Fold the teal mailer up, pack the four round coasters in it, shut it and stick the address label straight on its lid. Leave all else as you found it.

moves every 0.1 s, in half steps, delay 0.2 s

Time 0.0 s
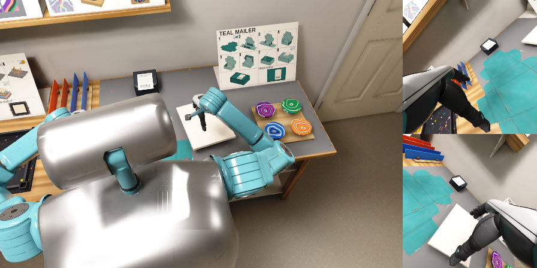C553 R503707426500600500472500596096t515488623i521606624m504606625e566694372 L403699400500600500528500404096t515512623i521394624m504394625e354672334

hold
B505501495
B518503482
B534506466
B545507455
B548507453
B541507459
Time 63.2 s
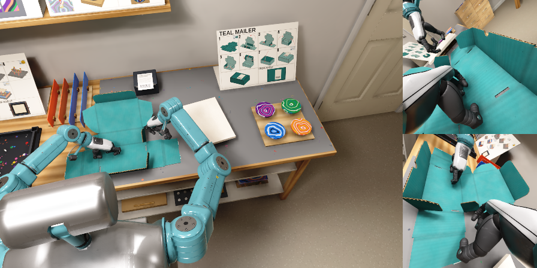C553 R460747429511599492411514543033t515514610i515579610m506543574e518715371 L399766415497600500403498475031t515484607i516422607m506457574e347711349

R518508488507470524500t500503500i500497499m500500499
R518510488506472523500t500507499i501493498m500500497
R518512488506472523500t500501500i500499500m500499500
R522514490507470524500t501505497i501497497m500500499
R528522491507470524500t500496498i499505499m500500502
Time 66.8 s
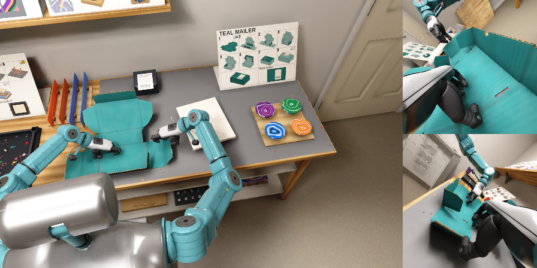C553 R462750422476597501403476499027t516518606i516578607m506543574e525723363 L399767415497600500403497474031t515484607i516421607m506457574e347711349

R454522493
R473536497t500496501
R499550503t500494501
R518562505t500493501
R518548505499496503500t500497500 Li499491505
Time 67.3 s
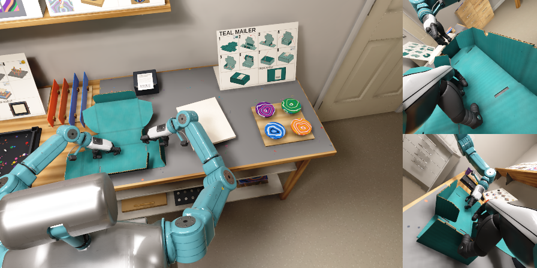C553 R454753421477597500403477499028t516518606i516578607m506543574e521726363 L399767415497600500403498474031t515484607i516420607m506457574e347711349

R510530500500494500500
R500508500500492500500
R492484498500492500500
R486466497500490500500t499500499
R477454494500488500500
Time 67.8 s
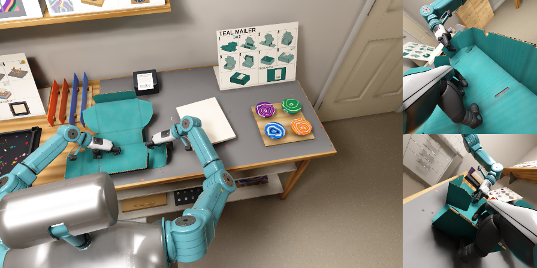C553 R456761421476597499403476494032t516514607i516578607m506543574e520727363 L399767415497600500403497475031t515484607i516421607m506457574e347711349

R469450494499488498500
R461446493499492496500t500501499
R451448492500496493500t500502499
R444454490500498493500
R445462491500498493500t500502499
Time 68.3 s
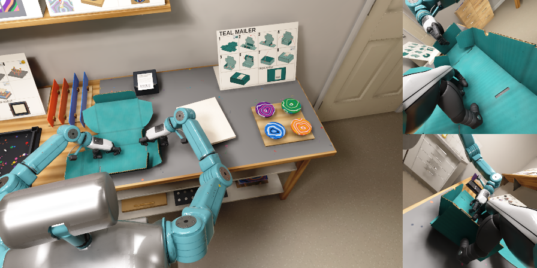C553 R448747419479598497403479486032t516514608i516578607m506544575e516721368 L400767415497600500403497475031t515484607i516422607m506457574e347711349

R466476497501500494500t500502499
L499524496
Rt500502499
hold
hold
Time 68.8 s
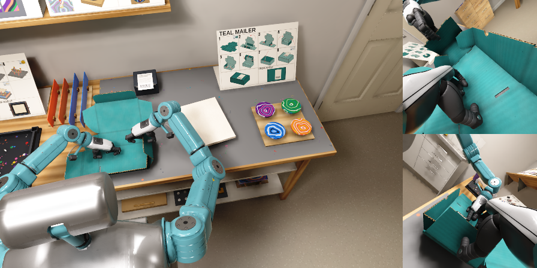C553 R441741417483599498403483485030t516516607i516578607m506544574e511719371 L399767415497600500403497475031t515484607i516421607m506457574e347711349

hold
Rt500499500
R501482502
R504448502
R498426501501500494500t499499500
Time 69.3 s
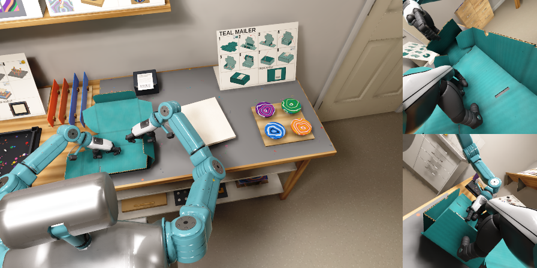C553 R441740417483598498403483486029t516517607i516578607m506544574e512718371 L399767415497600500403497475031t515484607i516422607m506457574e347711349

R484432499500502486500
R465460495503506476500t500499500 L499510496i498490505
R448496492504508468500e456462521 L497482495
R444534490502506472500 L497456495i499491504
R455568492501504484500 L494436499i500499500e483462504
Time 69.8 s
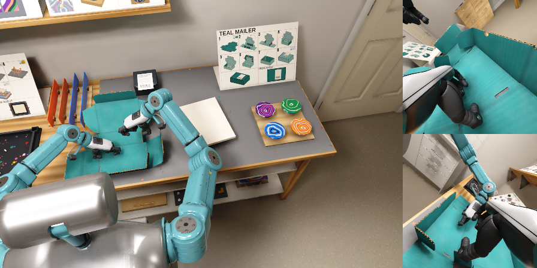C553 R436727416499600500401499489030t516516607i516578607m506544574e505708376 L399765415496600499403496475034t515484607i515416611m506457574e346710349

R468594493 L483432493i501507497e473462499
R483608497 L459438482i501509496e455468485
R492614498 L440442473
R497612499 L431444470t501500500
R499596498 L446458474i500501499
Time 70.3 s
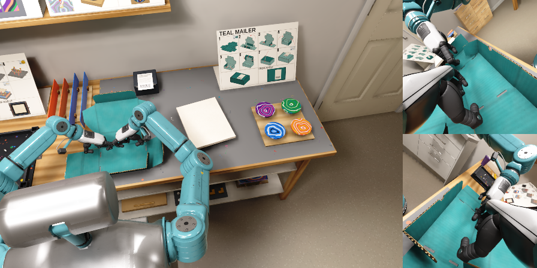C553 R428754415506600500401506490030t516516607i516578607m506544574e500717373 L389747410495600499403495475031t515484607i516421608m506457574e337702346

R502568499 L472482488
R500546500
R501534502
R500524500
Ri499502502 L500502500
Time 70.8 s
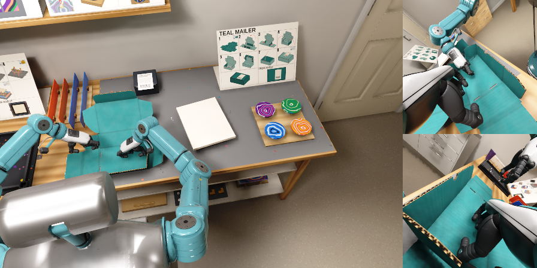C553 R428767415505600501401505490029t516516607i516577606m506544574e499723370 L384743408495600499403495475030t516484607i516422607m506457574e331700343

Ri499502503
hold
Ri499503503
R504522499
Ri499504504
L501502504
Ri499505504 L499502506
hold
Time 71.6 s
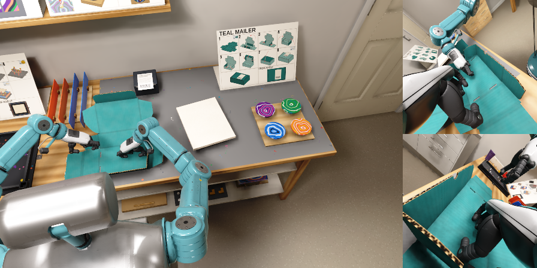C553 R428767415504600501401504490029t516516607i516577606m506544574e499723370 L384743408495600499403495475030t516484607i516422607m506457574e331700343

Ri499506505
hold
Ri498506505
Ri498507505 L499502498500498500500t499503503i499497504
R504522499 L497498478498488501500t499508510i499492512
Ri498508505 L494496453496478505500t499511515i499487517
L492494440495474506500t501514513i500488512
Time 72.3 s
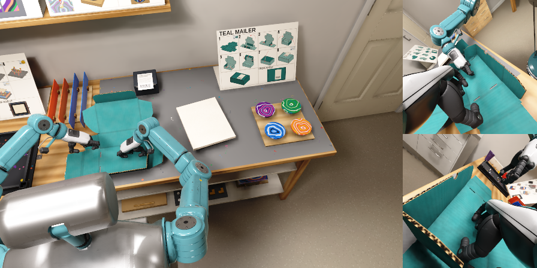C553 R428767415503600501401503490029t516516607i516576606m506544574e499723370 L384743407495600499404495473033t516486609i515420610m506457574e329700341

Ri498509505 L494494439495472506500t500516508i501485505
Rt501500500 L492494440495472506500t501515502i501488500
Ri498510505 L492494440493472507500i500491498e463480460
L492494440493472507500t499505499i500497499
Ri498511506 L494492441495472506500t499502499
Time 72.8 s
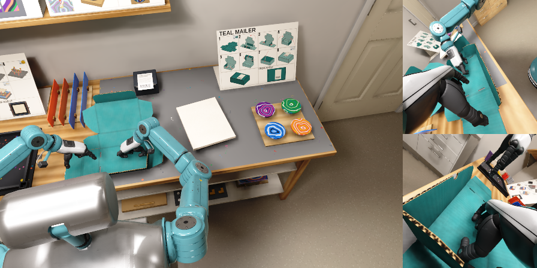C553 R428767415503600501401503490029t516516607i516577607m506544574e499723370 L382741391490599493413488451068t516509624i515396624m506457574e318697330

L492492440495472506500
L491494441495472506500
Rt499500500i497511505 L491494441493472507500
L491494441492472506500
Ri497512505 L492500442493474505500
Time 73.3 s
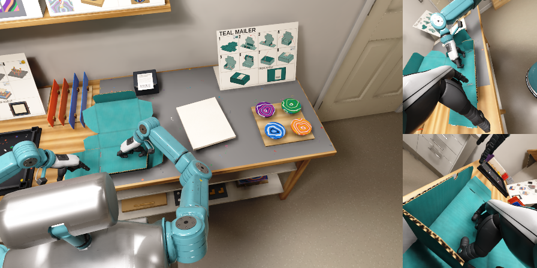C553 R428767415503600501401503490030t516516607i516577607m506544574e499723370 L380739372486598485432479430072t515512623i515395624m506457574e312694321

L492510450495476506500
L495532475496484505500
Ri497513505 L496552501
L496564512
L496560519
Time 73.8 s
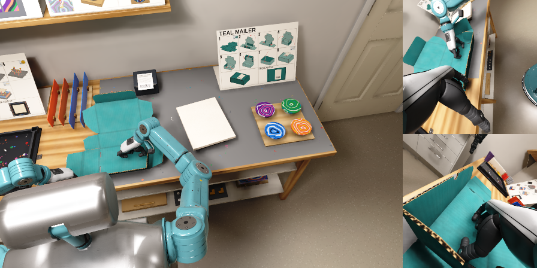C553 R428767415503600501401503490030t516516607i516577607m506544574e499723370 L378744362485597479445475420072t515512623i515395624m506457574e310695316

Ri497513505 L495532545
L492502569e516496533
Ri497514505 L498488574
L504488565
L517492556
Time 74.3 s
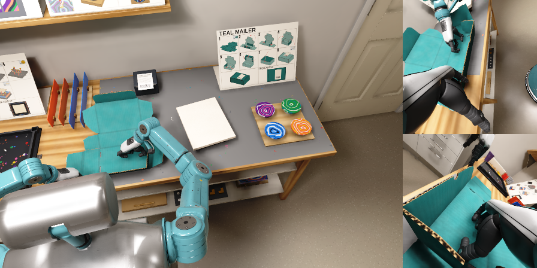C553 R428767415503600501401503490030t516516607i516578607m506544574e500723370 L377750374485597479445474420071t515512623i515395624m506457574e313698322

L531494552500500500500i500497499
L542498544493500505500
Ri497514505 L551502535485500510500
L555508523480500514500i501496498
L553512510480500514500
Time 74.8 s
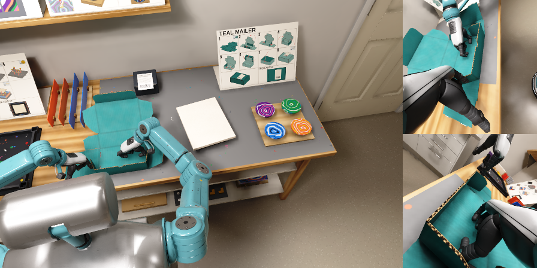C553 R428767415503600501401503490030t516516607i516578607m506544574e500723370 L386749386482595474446468422071t515512623i515396624m506457574e324698336

Ri497515505 L547516497484500511500i501497499
L538516488488500508500
L525514487493500505500i501495498
L512510489
L505506494
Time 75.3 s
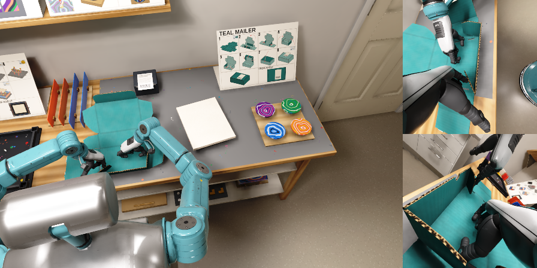C553 R428767415502600501401503490030t516516607i516578607m506544574e500723370 L397751384474589462450454427072t515512623i515393623m506457574e336699346

L502506496
Li500497499
L495502506502500499500
L470494530513500491500
L443488554526502482500e446494460
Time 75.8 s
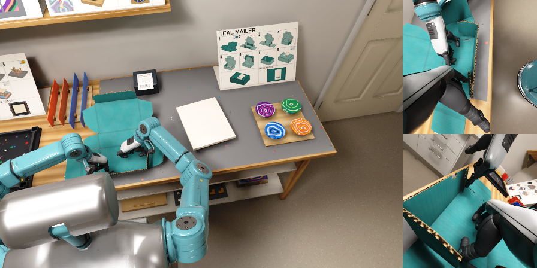C553 R428767415502600501401503490030t516516607i516578607m506544574e500723370 L398752383474589462450454427072t515512623i516394624m506457574e336699346

L418488561525500480500i500501500e439492450
L406494558519500485500i500502501
L395500553510500493500
Ri497515504 L390506549
L391508553
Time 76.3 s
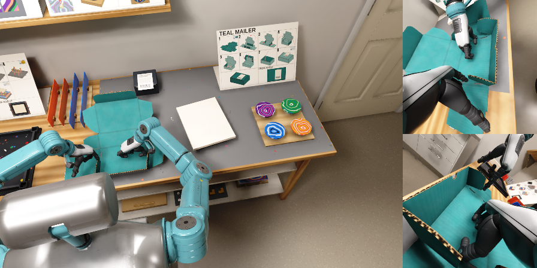C553 R428767415502600501401502490030t516516607i516578607m506544574e500723370 L377750397485597478445474421072t515512623i515393623m506457574e323698335

L403512560i500501500
L431520579
L464526595
L494526594
L518520580
